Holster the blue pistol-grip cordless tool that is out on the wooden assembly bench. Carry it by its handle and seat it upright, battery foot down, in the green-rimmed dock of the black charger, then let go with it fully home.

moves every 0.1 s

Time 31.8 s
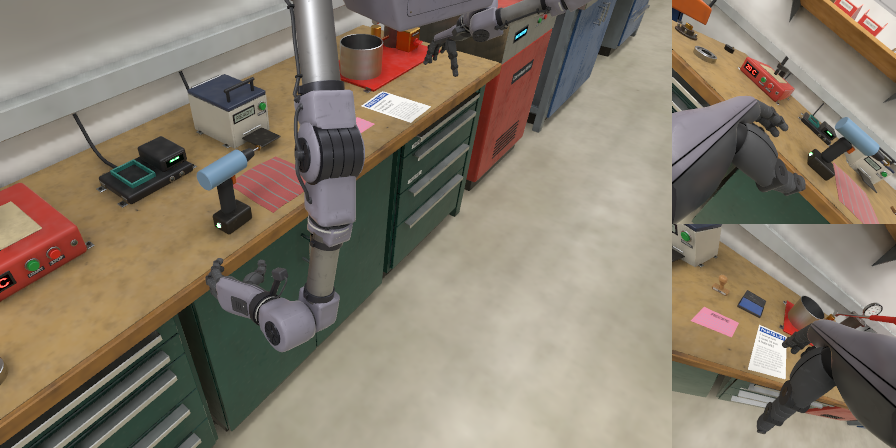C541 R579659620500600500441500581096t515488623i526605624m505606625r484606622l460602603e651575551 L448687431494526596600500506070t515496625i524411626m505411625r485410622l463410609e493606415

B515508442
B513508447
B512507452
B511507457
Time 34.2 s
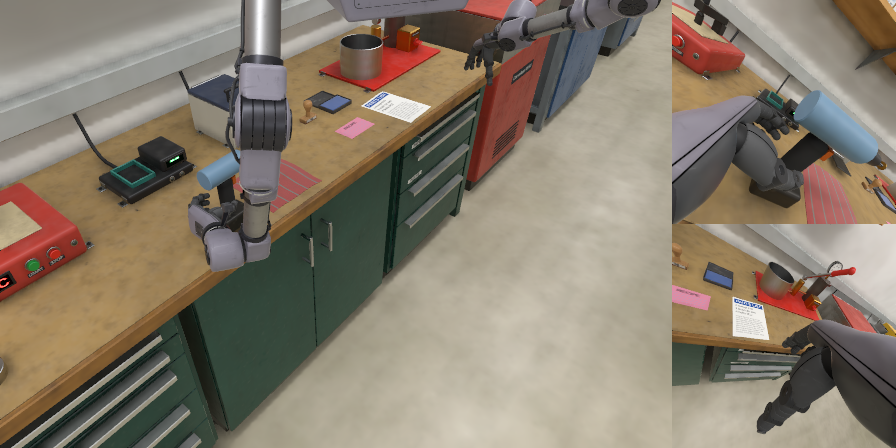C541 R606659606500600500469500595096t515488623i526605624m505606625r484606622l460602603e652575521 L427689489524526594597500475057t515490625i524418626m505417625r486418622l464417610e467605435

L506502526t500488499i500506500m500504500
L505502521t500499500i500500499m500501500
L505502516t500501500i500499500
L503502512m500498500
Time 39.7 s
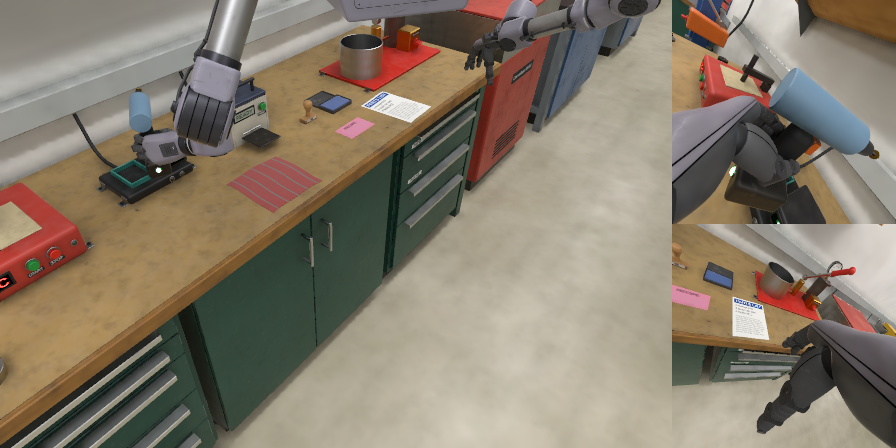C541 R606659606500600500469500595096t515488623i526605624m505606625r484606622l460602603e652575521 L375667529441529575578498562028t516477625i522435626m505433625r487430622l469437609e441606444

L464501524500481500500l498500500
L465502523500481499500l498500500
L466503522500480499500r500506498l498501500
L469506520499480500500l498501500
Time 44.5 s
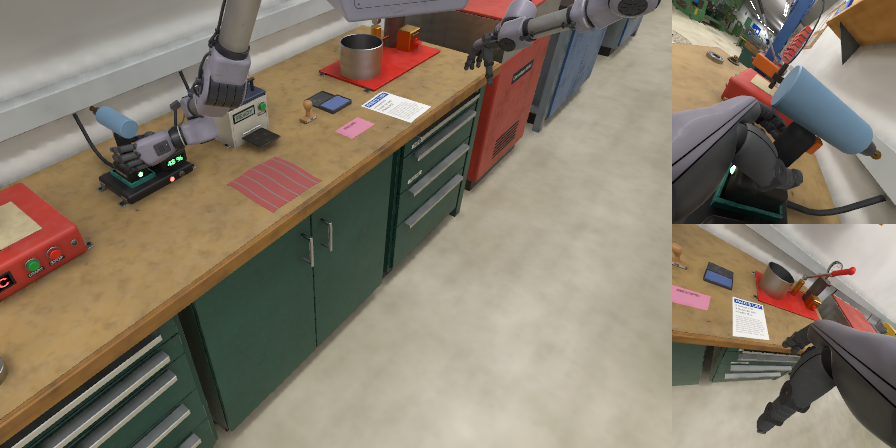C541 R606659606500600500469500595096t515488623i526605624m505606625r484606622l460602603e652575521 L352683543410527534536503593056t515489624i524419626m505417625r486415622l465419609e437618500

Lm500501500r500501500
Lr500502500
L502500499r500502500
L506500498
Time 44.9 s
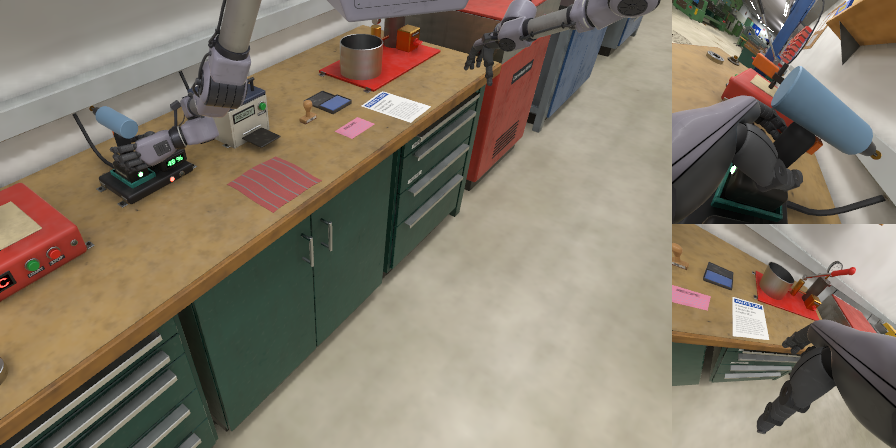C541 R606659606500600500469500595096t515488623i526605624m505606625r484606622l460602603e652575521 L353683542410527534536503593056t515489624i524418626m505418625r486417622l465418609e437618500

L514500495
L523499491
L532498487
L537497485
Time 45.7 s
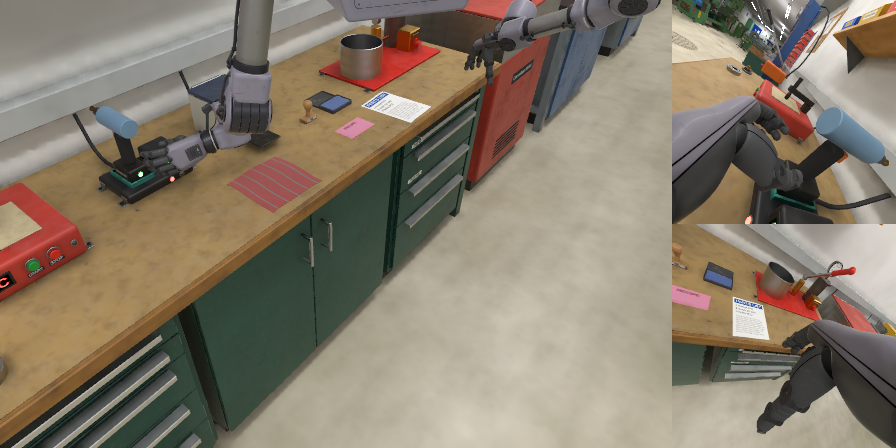C541 R606659606500600500469500595096t515488623i526605624m505606625r484606622l460602603e652575521 L377681533410528534536502593056t515489624i524418626m505418625r486418622l465418609e452623481

L512498496
hold
hold
hold
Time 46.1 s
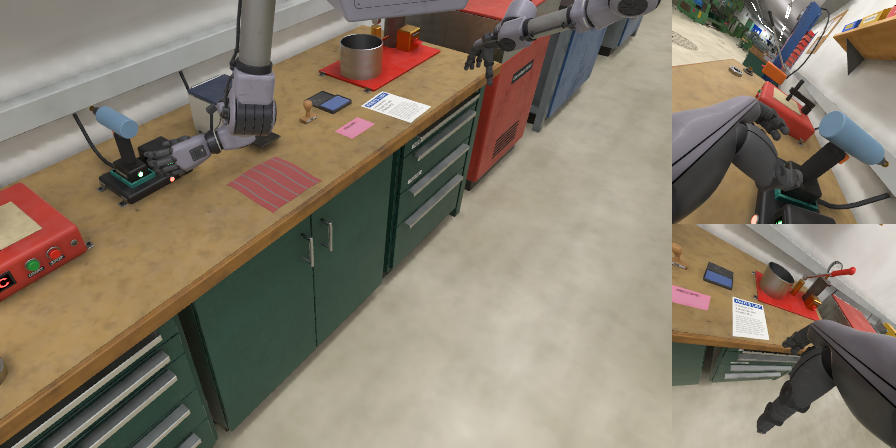C541 R606659606500600500469500595096t515488623i526605624m505606625r484606622l460602603e652575521 L379680532410527534536503593056t515489624i524418626m505418625r486418622l465418609e454623479

hold
hold
hold
L501501500
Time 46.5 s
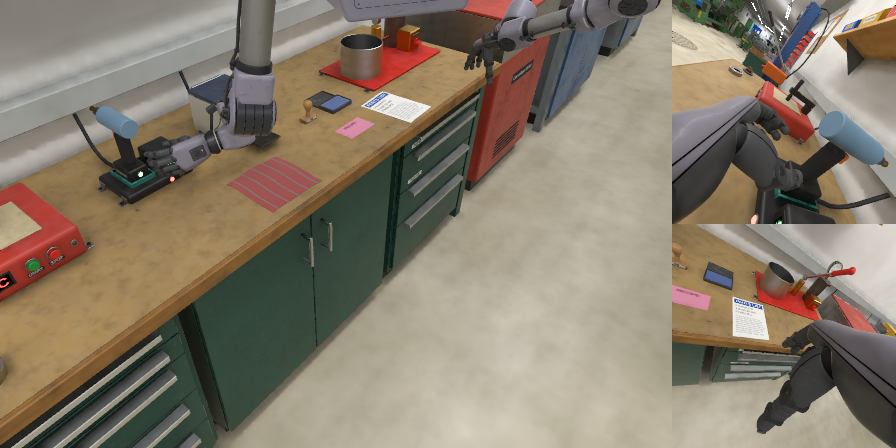C541 R606659606500600500469500595096t515488623i526605624m505606625r484606622l460602603e652575521 L379680532410527534536503593056t515489624i524418626m505418625r486418622l465418609e454623479

L502501500
hold
hold
hold
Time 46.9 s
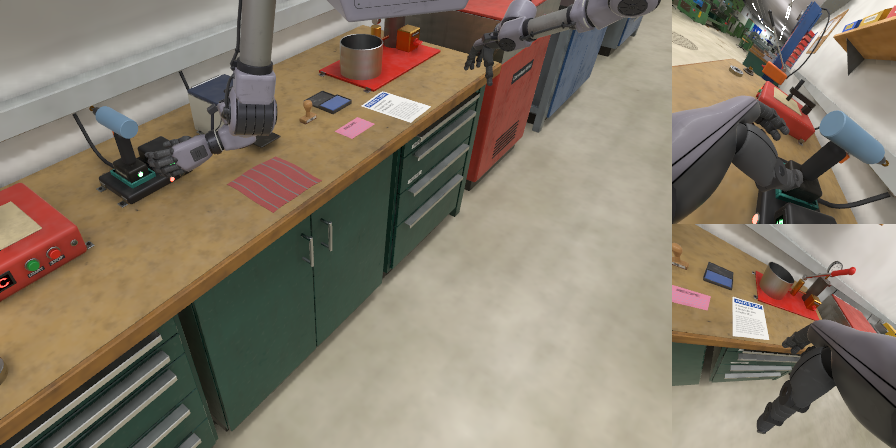C541 R606659606500600500469500595096t515488623i526605624m505606625r484606622l460602603e652575521 L380681532410527534536502593056t515489624i524418626m505418625r486418622l465418609e455623479

hold
hold
hold
hold
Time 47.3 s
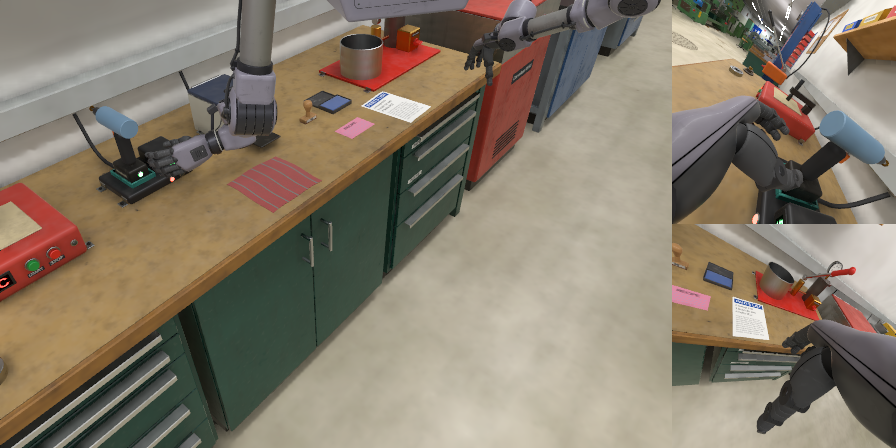C541 R606659606500600500469500595096t515488623i526605624m505606625r484606622l460602603e652575521 L380681532410527534536503593056t515489624i524418626m505418625r486418622l465418609e455623479

hold
hold
hold
hold
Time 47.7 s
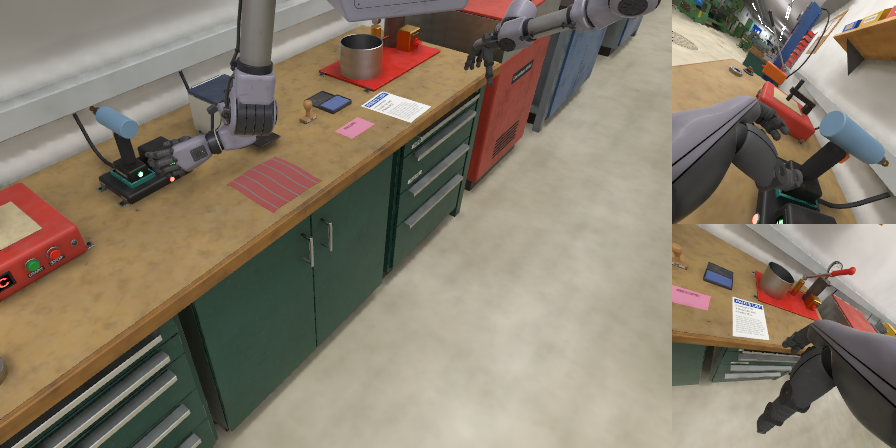C541 R606659606500600500469500595096t515488623i526605624m505606625r484606622l460602603e652575521 L380681532410527534536503593056t515489624i524418626m505418625r486418622l465418609e455623479

hold
hold
hold
hold
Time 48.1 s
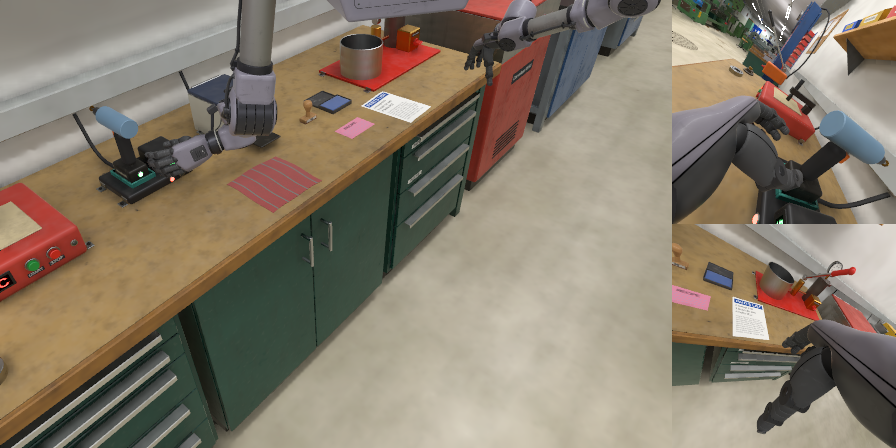C541 R606659606500600500469500595096t515488623i526605624m505606625r484606622l460602603e652575521 L380681532410527534536503593056t515489624i524418626m505418625r486418622l465418609e455623479

done
